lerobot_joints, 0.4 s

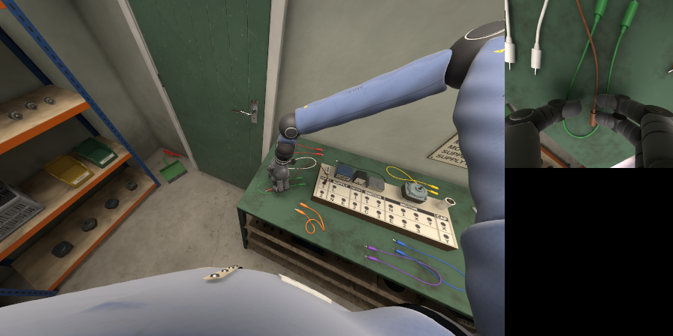R joints 100 18 -126 113 -53 -1 -33, 610 -11 22, -5 5 -100, -83 -55 1, 20, tips 0 -22 158, 15 20 160, -15 21 160. Torso joints 785. Base. Camera 132 11 754, 60 12 -79, 19 -98 0
{"j1.pos": 99.7, "j2.pos": 18.2, "j3.pos": -126.0, "j4.pos": 113.4, "j5.pos": -53.1, "j6.pos": -1.2, "j7.pos": -32.6, "grip.pos": 13, "thumb_x.pos": 0.0, "thumb_y.pos": -21.9, "thumb_z.pos": 158.4, "index_x.pos": 15.2, "index_y.pos": 20.3, "index_z.pos": 160.0, "middle_x.pos": -15.2, "middle_y.pos": 20.8, "middle_z.pos": 160.4, "t1.pos": 785.4, "forward.pos": 0.0, "left.pos": 0.0, "turn_left.pos": 0.0}

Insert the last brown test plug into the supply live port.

{"j1.pos": 96.8, "j2.pos": 19.0, "j3.pos": -124.4, "j4.pos": 113.1, "j5.pos": -55.1, "j6.pos": -4.0, "j7.pos": -33.5, "grip.pos": 13, "thumb_x.pos": 0.0, "thumb_y.pos": -21.9, "thumb_z.pos": 158.4, "index_x.pos": 15.2, "index_y.pos": 21.1, "index_z.pos": 160.2, "middle_x.pos": -15.2, "middle_y.pos": 21.5, "middle_z.pos": 159.9, "t1.pos": 784.8, "forward.pos": 0.0, "left.pos": 0.0, "turn_left.pos": 0.0}
